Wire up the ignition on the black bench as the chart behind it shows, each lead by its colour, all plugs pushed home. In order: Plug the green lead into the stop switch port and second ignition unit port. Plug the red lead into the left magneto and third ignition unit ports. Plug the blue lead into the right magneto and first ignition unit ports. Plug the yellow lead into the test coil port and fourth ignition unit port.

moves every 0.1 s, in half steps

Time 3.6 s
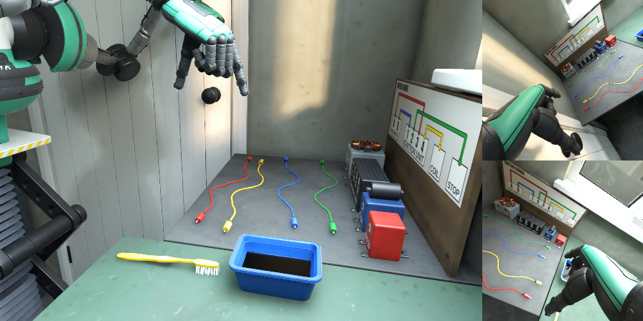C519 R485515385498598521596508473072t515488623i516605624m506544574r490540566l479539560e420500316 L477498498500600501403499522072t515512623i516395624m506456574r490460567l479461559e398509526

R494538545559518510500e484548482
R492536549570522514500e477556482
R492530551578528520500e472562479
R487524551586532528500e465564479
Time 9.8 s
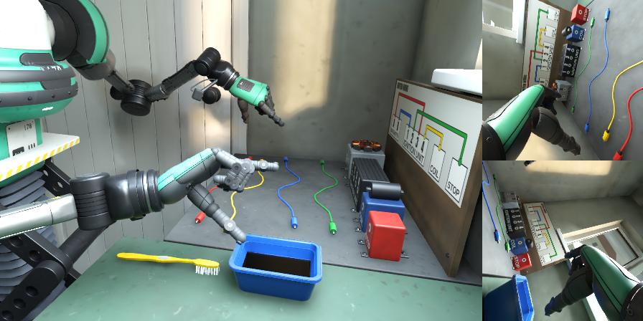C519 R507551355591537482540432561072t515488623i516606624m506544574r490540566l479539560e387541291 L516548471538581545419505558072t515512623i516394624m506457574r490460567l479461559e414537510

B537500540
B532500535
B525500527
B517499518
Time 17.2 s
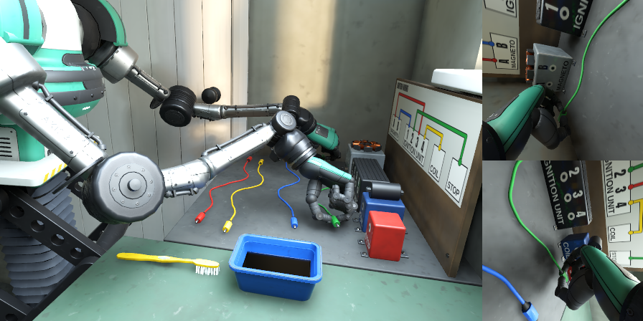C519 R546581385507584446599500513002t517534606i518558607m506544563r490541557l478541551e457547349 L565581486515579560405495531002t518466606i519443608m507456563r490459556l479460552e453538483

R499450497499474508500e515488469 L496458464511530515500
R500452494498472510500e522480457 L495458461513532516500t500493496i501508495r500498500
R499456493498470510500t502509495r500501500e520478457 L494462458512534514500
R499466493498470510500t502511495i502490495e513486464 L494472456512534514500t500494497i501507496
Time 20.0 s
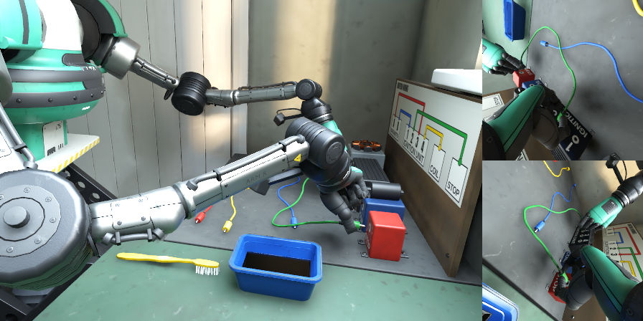C519 R549573371552585490518501598003t518534606i518557608m506546562r490543556l478542551e451541311 L560574430562576521525456586002t517466606i518442607m507455562r490457555l478458550e464529473

R502500501500498500500 L501504503499500502500
R504502500502496501500 L503510508501500503500
R506502500502496501500 L508514512500498504500
R509502499500496500500 L512514512500498504500
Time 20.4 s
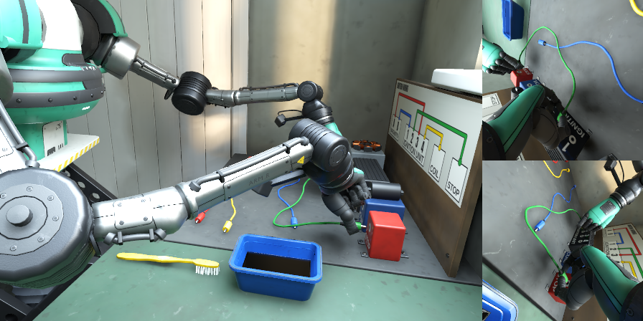C519 R550574371551585491516501599003t518534606i518557608m506546562r490543556l478542551e452541312 L561575431561576521525456586002t517466606i518442607m507455562r490457555l477458551e465528472

R512502498500496500500 L517510507
R512500497 L514506502502500501500
R513500495 L514500497
R514498493t501510495i502491496m500499501 L517498496
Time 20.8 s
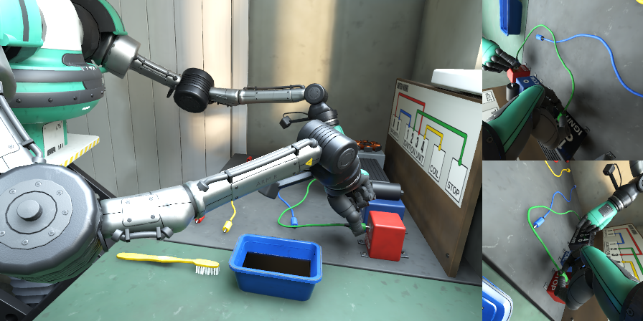C519 R552574371551585492514501599003t518534606i518557608m506546562r490543556l478542551e454540313 L564578433559577522525456586002t518466606i518442607m507455562r490457555l477458551e467525468

R514498493t500512494i502490494 L517500496
R513500495t500513493i502488493 L516500498t500493496i502509495m500500501l501500500
Rt500515492i503486492 L514500497t499491496i502511495
R509502495t500516491i503485491 Lt500489494i503512493
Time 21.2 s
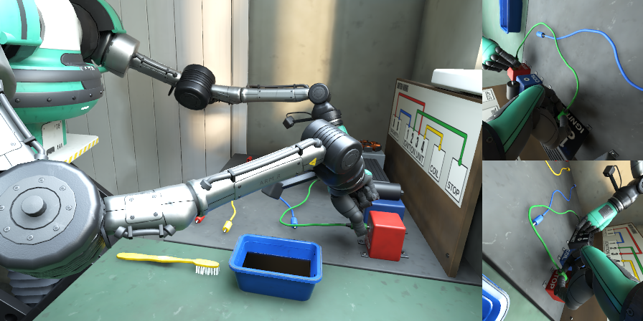C519 R554574370552585492514501599002t519534606i518557608m506545563r490543556l478542551e454540314 L566577432559577522525456586002t519466606i519442607m507455563r490457555l478458551e468523465

Rt500517490i503484490 Lt500488493i503514492
Lt500486492i501515491
L505500498t501485491
Li503516490
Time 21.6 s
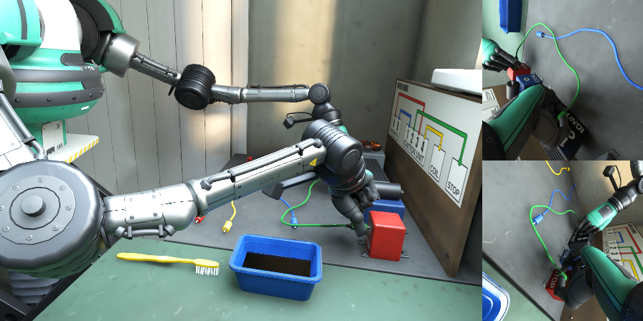C519 R554574370552585492514501599002t519534606i520557608m506545563r490543556l478542551e454540314 L566577432560577522525456586002t518466606i519443608m507455563r490457555l478458551e468523465

hold
hold
hold
R505502498t500509496i501491495 L504498500t500492496i502509495
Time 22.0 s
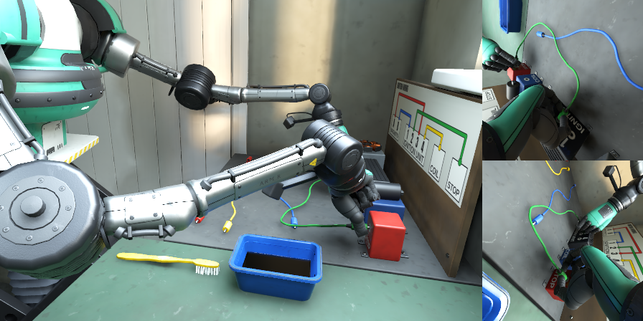C519 R554574370552585492514501599002t519535606i520558608m506545563r490543556l478542551e454540314 L566577432560577522525456586002t519466606i518443608m507455563r490457555l478458551e468523465

R504502500t500499500i500499500 L503500499t500499500i500501500
R501502503i500501500 L500500500t500501500i500499500
R498502506t500498500i500502500 L496500500t500502500i500498500
R496502505t500498501i500503500 L493502501t500503501i500497500
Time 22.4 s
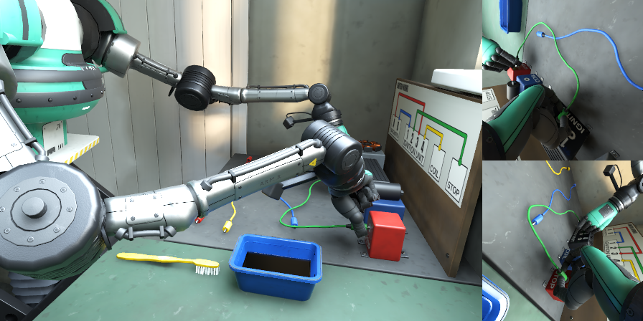C519 R554574370552585492514501599003t520533606i520558608m506545563r490543556l478542551e454540314 L566577432560577522525456586003t519467606i518442608m507455563r490457555l478458551e468524466

R491500505498504499500t500498501 L490502502498498499500t500503500
R483502504497508497500t500498500 L485502505498498495500
R476504505498512495500t499500500i499502500m500499503r500498502l500499502 L480502507498496488500t500500499
R476504505500510496500m500499507r500499503l500499503 L481502505498496488500t499499500i499499500m500501505r500502504l500502503
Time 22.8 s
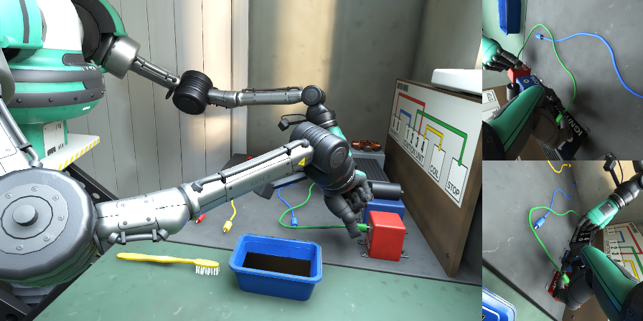C519 R551575371553584488519502598007t519531606i520561608m506544563r490542556l478542551e452542312 L563578433562575522522456587008t519470606i518439608m507455563r490457555l478458551e465528471

R483500504500508496500t498501500i498501500m500498507r500498507l501497504 L485500505498498490500m500501506l500501503
Rm500500506l501499505 L492500503m500500506r500502507l501502505
Rm500500505 Lm500500506r500500504l501501502
R500500500r500500502l500500503 Lm500500505r500500503l501502504
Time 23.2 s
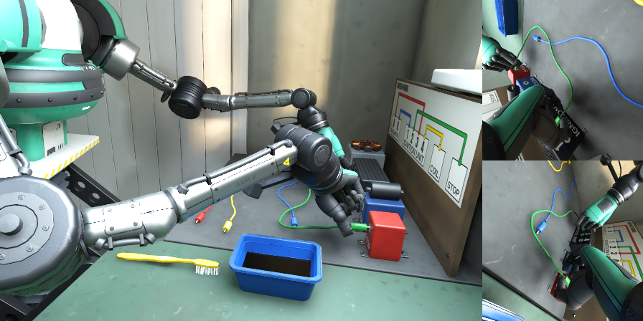C519 R549575372554583487522501597006t518532606i518562608m506543572r490540563l479540557e449543311 L561578433565573522519456588007t518469606i518438608m507456570r490459562l478460555e462531475

Rr500500502 Lm500500502r500500502
Rr500500502l500500502 Lm500500502r500500502
Rr500500502 Lr500500502l500500502
Rt500505500i500495500 Lt500495500i501505500r500501502
R500500500r500500501l501500501 L499500497r500501502
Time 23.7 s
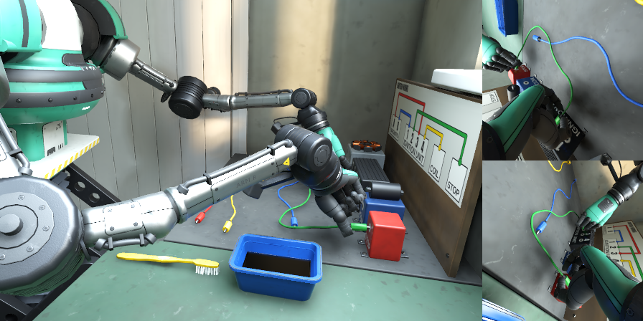C519 R549575372554583487522501597005t517533606i518561608m506543574r490540565l478540559e449543311 L561578433565573522520456588005t518468606i518439608m507456574r490459565l479461559e462531475

Ri501495500 Li501506500
Ri501494500 Li501506500
Rt500501500 Li500505500
Rt500501500i501495499 Lt499498500i500504499
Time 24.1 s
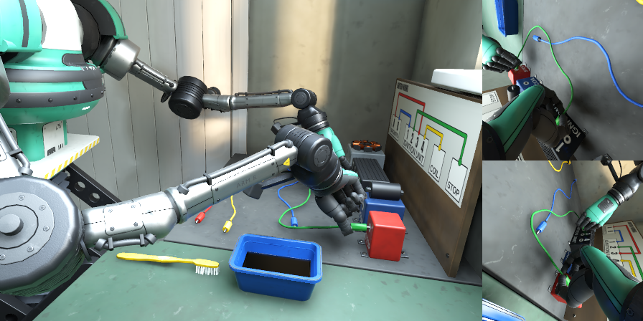C519 R549575372554583487522501597000t517537607i519555609m506543574r490540566l479539560e449543311 L561578433565573522520456588000t518464606i519446609m507456574r490460566l478461559e462531475

Rt500499500i500499499 Lt500502500i500501499
R500500500t501506496i501492495m500500499r500500499l500500499 Lt501493496i502509495m500500499r500500499l500499499
Rt501512493i502487492m500500497r500500497l500500497 Lt502484490i504516488m500500497r500500497l501499498
Rt501510494i502489493 Lt503478486i505521484l501499497
